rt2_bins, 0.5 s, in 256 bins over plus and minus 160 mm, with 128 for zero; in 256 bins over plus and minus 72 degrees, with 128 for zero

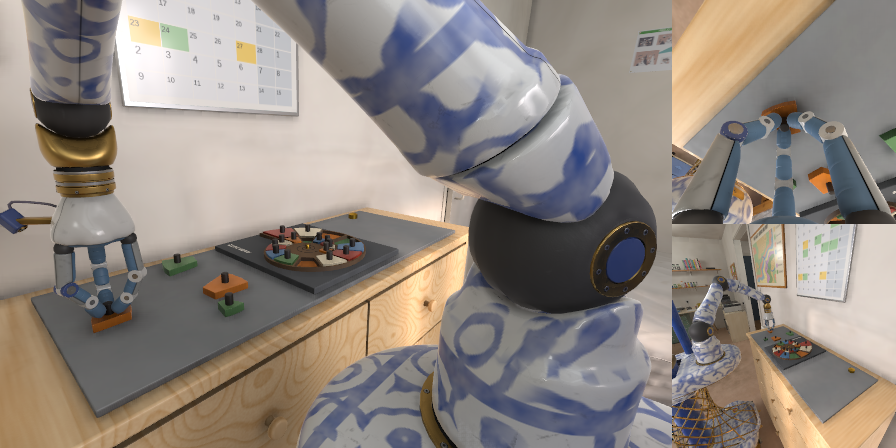R 525 170 38, 0 0 -100, 34 -94 0, 9, tips 0 -12 147, 11 6 148, -11 6 148. Base. Camera 25 283 266, 63 -73 -27, -76 -65 2

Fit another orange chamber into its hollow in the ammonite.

0 127 125 140 128 128 129 255 128 132 126 124 126 125 133 125 125 128 128 128
